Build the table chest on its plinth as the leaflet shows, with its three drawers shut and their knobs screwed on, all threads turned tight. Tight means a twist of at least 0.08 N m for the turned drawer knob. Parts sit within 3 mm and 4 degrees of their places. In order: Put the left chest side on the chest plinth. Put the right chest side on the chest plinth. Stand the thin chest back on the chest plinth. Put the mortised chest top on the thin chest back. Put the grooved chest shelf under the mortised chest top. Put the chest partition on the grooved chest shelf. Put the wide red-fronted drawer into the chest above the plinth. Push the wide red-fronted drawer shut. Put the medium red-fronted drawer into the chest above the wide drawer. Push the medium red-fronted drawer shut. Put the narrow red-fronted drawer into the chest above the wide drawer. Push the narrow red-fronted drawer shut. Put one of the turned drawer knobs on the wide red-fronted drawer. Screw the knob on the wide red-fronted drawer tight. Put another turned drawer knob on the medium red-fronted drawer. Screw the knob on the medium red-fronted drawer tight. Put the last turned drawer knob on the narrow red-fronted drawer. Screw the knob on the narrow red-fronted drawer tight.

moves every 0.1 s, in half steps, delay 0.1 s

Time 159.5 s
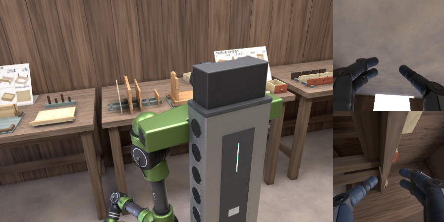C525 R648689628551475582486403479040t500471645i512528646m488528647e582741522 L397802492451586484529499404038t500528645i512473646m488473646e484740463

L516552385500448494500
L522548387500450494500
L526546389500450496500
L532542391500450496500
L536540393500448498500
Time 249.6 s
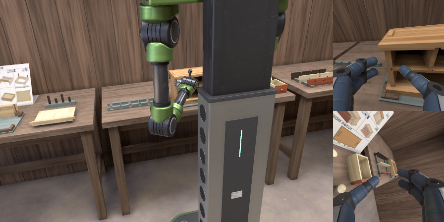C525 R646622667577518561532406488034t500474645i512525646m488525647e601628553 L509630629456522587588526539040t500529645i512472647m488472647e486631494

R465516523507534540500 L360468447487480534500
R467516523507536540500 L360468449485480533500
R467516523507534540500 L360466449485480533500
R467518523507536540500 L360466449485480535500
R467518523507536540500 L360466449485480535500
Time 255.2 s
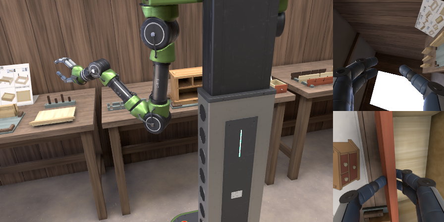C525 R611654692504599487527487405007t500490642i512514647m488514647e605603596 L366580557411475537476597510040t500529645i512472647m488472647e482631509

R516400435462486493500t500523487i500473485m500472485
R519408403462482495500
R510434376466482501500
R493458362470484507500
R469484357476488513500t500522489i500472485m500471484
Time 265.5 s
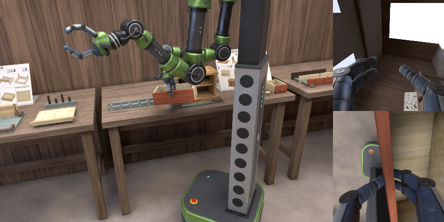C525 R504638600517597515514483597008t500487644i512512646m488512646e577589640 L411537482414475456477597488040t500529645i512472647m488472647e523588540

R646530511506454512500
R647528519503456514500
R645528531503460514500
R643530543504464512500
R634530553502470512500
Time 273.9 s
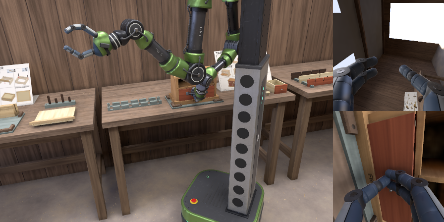C525 R534656645480541589491409540000t500495644i512503646m488502646e600585660 L411537482414475456477597488040t500529645i512472647m488472647e523588540

hold
hold
hold
hold
R501500480500502500500
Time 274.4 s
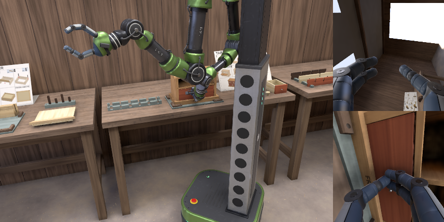C525 R534656646480541589491409540000t500494644i512502645m488502645e600585660 L411537482414475456477597488040t500529645i512472647m488472647e523588540

R498500454498504500500t500499500m500502501
R473498425492514502500t500494501i500506501m500507501
R443498408486522501500t500485501i500516501m500516501
R409494409482532501500t500479502i500519501m500520501
R385492418478536501500t500483501i500518501m500518501
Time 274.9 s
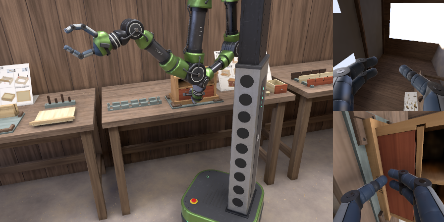C525 R527656634488545588495411545015t500482645i512514647m488515647e591588651 L411537482414475456477597488040t500529645i512472647m488472647e523588540

R366486441476538501500i500511500
R357480469476538501500t500497500
R356476503476536501500
R359472533476534503500
R370472563476532503500t500501500m500499499
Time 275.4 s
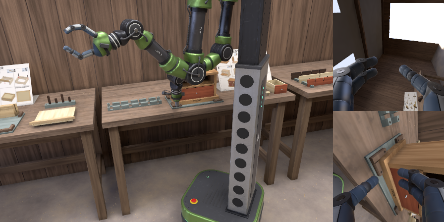C525 R501653628509558581509419558036t500473646i512525647m488526647e571588635 L411537482414475456477597488040t500529645i512472647m488472647e523588540

R383472588478530501500m500499499
R402476611480528501500
R419478625480526499500
R437482638480524499500
R453484644480524499500
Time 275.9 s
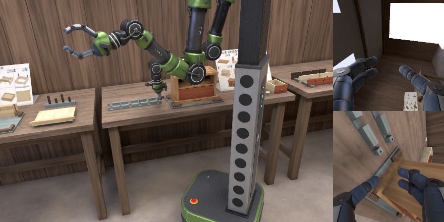C525 R482649647524569569520427566034t500474646i512525647m488525646e557585637 L411537482414475456477597488040t500529645i512472647m488472647e523588540

R471486649480522501500
R484490654478522501500
R498492654478522503500
R510494654478520503500
R523496653480520505500
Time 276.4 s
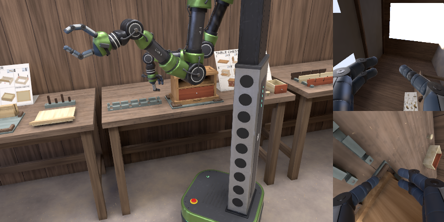C525 R479648676532578553531438572034t500474646i512525647m488525646e552583647 L411537482414475456477597488040t500529645i512472647m488472647e523588540

R531496653480520507500
R541498650480520509500
R549498648480520509500
R557498644480520511500
R561498642482520513500
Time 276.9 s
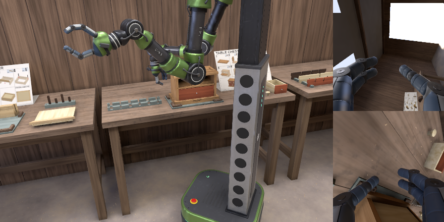C525 R486648704534586537544450575034t500474646i512525647m488525646e552582658 L411537482414475456477597488040t500529645i512472647m488472647e523588540

R569498641481520515500
R573498637483518517500
R579498635485518519500
R583498631487518522500
R590498627491520522500
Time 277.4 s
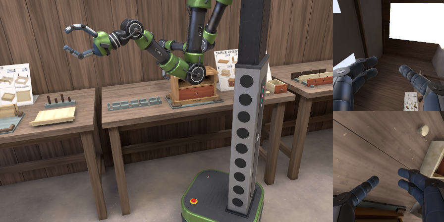C525 R499648730527593523558465573034t500474646i512525647m488525646e555581669 L411537482414474456477597488040t500529645i512472647m488472647e523588540

R596498624493520522500
R600496620495518524500
R604496616495518524500
R608498610497518524500
R614498604499518524500
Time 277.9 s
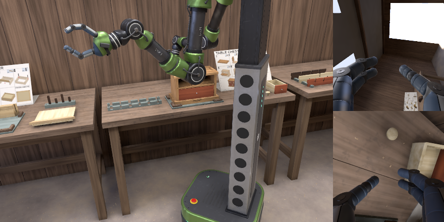C525 R517648752515598516571478567034t500474646i512525647m488525646e562579680 L411537482414474456477597488040t500529645i512472647m488472647e523588540

R618498600503516526500
R625500593503516526500
R629502587505516526500
R631502579507514526500
R634504569509514526500
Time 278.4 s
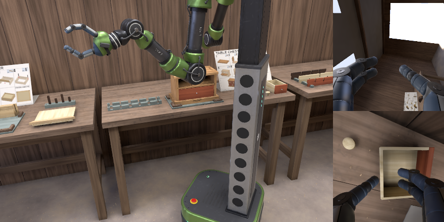C525 R540648770500599516581491558034t500474646i512525647m488525646e573576688 L412537482414474456477597488040t500529645i512472647m488472647e523588540

R628504563509512526500
R610504550509510522500
R587502537507508518500
R555500522
hold
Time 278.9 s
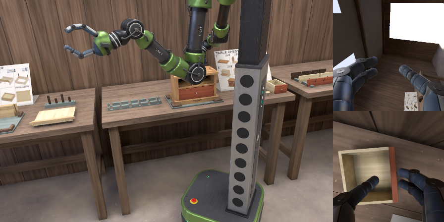C525 R560649780486597522585500553034t500474646i512525647m488525646e582574694 L412537483414474456477597488040t500529645i512472647m488472647e523588540

hold
hold
hold
hold
hold
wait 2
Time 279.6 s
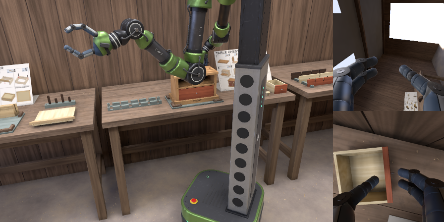C525 R561649781486597522585500552034t500474646i512525647m488525646e583573694 L412537483414474456477597488040t500529645i512472647m488472647e523588540

R500498496
hold
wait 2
R500514496
R500532498t500504500i500496500m500497500
R500552498t500508498i500494499m500494499
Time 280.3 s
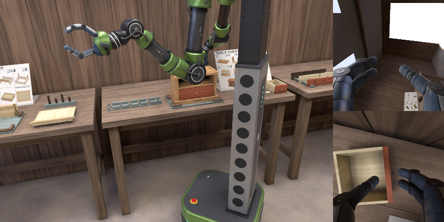C525 R561651780486596522585500552033t500474646i512525647m488524646e583573694 L412537482414474456477597488040t500529645i512472647m488472647e523588540

R500562498t500503500i500497500m500497500
R500560498t500510497i500492498m500493498
R500550496t500502501i500497501m500497501
R500532498t500503501i500496501m500497501
R500518496t500501502i500497501m500498501
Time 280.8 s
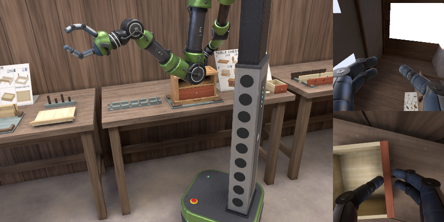C525 R561662780486597522585500552019t500482645i512518647m488518646e583569700 L412537483414474456477597488040t500529645i512472647m488472647e523588540

Rt500504501i500495500m500495500
Rt500505500i500494500m500495500
Rt500506500i500494500m500495500
Rt500501500i500494500m500495500
Rt500507498i500495498m500496499
R502500498t500518491i500486493m500487494
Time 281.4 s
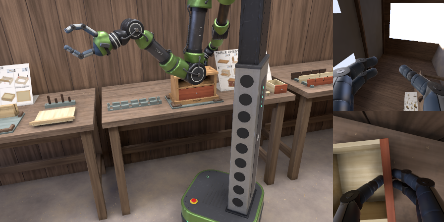C525 R561663780486596522585500552011t500485647i512513648m488513647e583569701 L412537482414474456477597488040t500529645i512472647m488472647e523588540

Rt500529483i500478488m500479489
Rt500532480i500475487m500476488
R502494498i500475487
R502474500498498502500t500530482m500476488
R500448498496498506500
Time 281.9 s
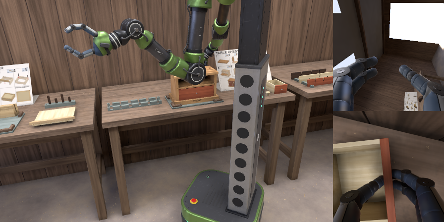C525 R561662780486597522585500552008t500488645i512512647m488512646e583569700 L411537483414474456477597488040t500529645i512472647m488472647e523588540

R486422494496496510500
R464412487494492514500
R429422475493488520500
R397442464493484524500
R376460454493482526500
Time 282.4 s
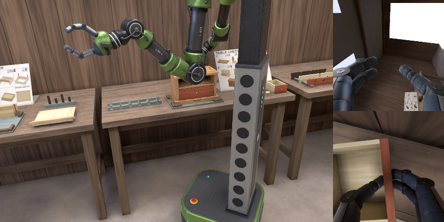C525 R552649778477596518582510557008t500488645i512512647m488512646e582572695 L412537483414474456477597488040t500529645i512472647m488472647e523588540

R366468447493480526500
R366472441495478526500
R368474435495476526500
R370474429497472528500
R373474423497470528500
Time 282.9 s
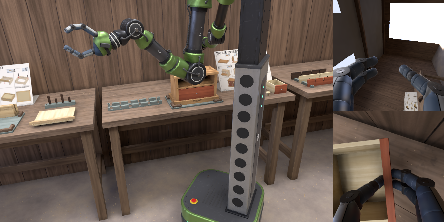C525 R526644767460591510570524567008t500488645i512512647m488512646e575575691 L411537483414474456477597488040t500529645i512472647m488472647e523588540

R377476418499470528500
R379478414501468526500
R383478408503466526500
R387478402503466526500
R394480396505464526500
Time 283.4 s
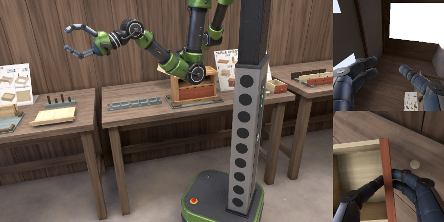C525 R502640751444583500549533580008t500488645i512512647m488512646e568577686 L411537483414474456477597488040t500529645i512472647m488472647e523588540

R400480390507464526500
R404480386509462524500
R410482381511460524500
R414482377513458524500
R420484373515458525500
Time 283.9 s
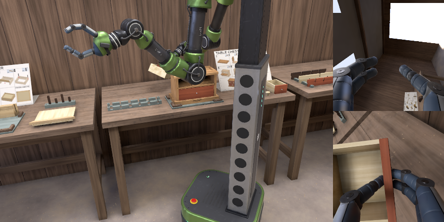C525 R483637729433574490522533592008t500488645i512512646m488512646e564580677 L411537482414475456477597488040t500529645i512472647m488472647e523588540

R427482369517456523500
R431484367519456523500
R437484368521456521500
R443484368523456519500
R449486370525456515500
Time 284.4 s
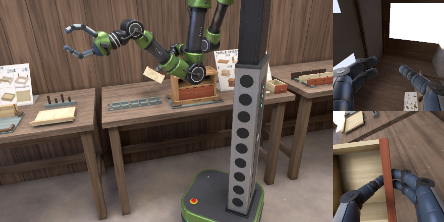C525 R469634704428566479491521597008t500488645i512512646m488512646e562583668 L411537482414475456477597488040t500529645i512472647m488472647e523588540

R453486372526456511500
R454488374528456509500
R458490378528456507500
R460492379530456503500
R464494381530458501500
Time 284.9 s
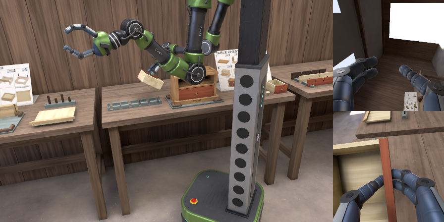C525 R460632680431567471463501593008t500488645i512512646m488512646e560584660 L411537482414475456477597488040t500529645i512472647m488472647e523588540

R464496381532458497500
R466498383532460495500
R466498385532460495500
R468498391530462495500
R473500407526468495500
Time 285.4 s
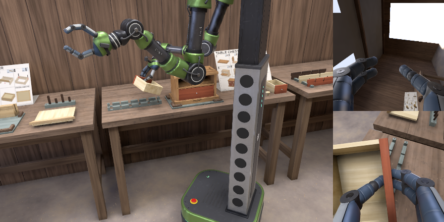C525 R453632658441575470439484578008t500488645i512512646m488512646e555584654 L411537482414475456477597488040t500529645i512472647m488472647e523588540

R481498427520476497500
R490498456512484496500
hold
hold
hold
